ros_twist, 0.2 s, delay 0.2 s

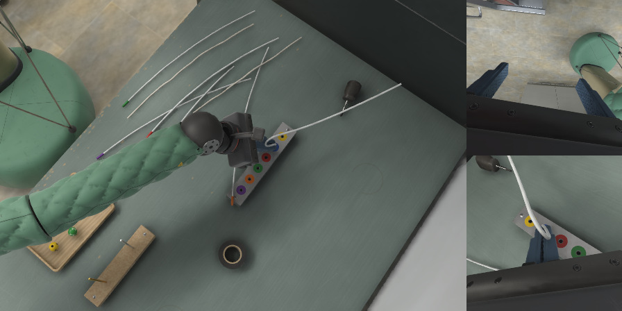R 871 381 44, 43 58 -70, 80 -60 0, 2. L 154 641 320, 0 0 -100, 0 -100 0, 110. Camera 1042 65 1135, -19 21 -96, 71 71 2

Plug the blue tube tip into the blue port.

right_twist: {linear: {x: -0.004, y: -0.001, z: 0.010}, angular: {x: 0.00, y: 0.00, z: 0.00}}
right_gripper: {position: 0.000}
left_twist: {linear: {x: -0.001, y: -0.002, z: 0.001}, angular: {x: 0.00, y: 0.00, z: 0.00}}
left_gripper: {position: 0.110}
